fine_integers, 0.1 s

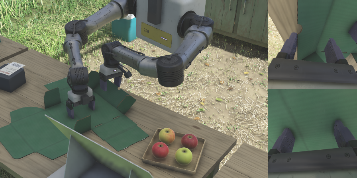R 595 56 815, 0 0 -100, -100 9 0, 93. L 419 44 867, 8 -1 -100, 99 -8 8, 66. Base. Camera 1420 1267 1846, -58 -62 -54, -74 68 1
59481,5582,81482,-21213,23156,0,9332,41927,4424,86679,22680,20865,821,6584,0,0,0

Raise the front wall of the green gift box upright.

59023,5636,80288,-21222,23189,22,9400,42608,4475,86653,22504,20766,1106,6354,7,0,1
